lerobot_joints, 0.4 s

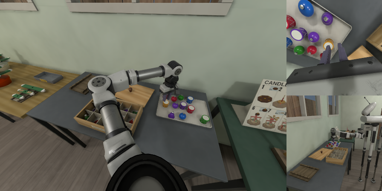R joints -39 99 87 105 80 92 82, 711 -115 113, -1 2 -100, -52 85 2, 23. Torso joints 627. Base. Camera 252 6 582, 71 5 -70, 8 -100 0
{"j1.pos": -39.2, "j2.pos": 99.0, "j3.pos": 86.7, "j4.pos": 105.2, "j5.pos": 80.1, "j6.pos": 92.0, "j7.pos": 82.4, "grip.pos": 21, "t1.pos": 626.7, "forward.pos": 0.0, "left.pos": 0.0, "turn_left.pos": 0.0}

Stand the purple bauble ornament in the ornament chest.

{"j1.pos": -27.0, "j2.pos": 98.0, "j3.pos": 89.3, "j4.pos": 96.7, "j5.pos": 82.0, "j6.pos": 90.3, "j7.pos": 79.2, "grip.pos": 21, "t1.pos": 626.7, "forward.pos": 0.0, "left.pos": -0.1, "turn_left.pos": 0.0}
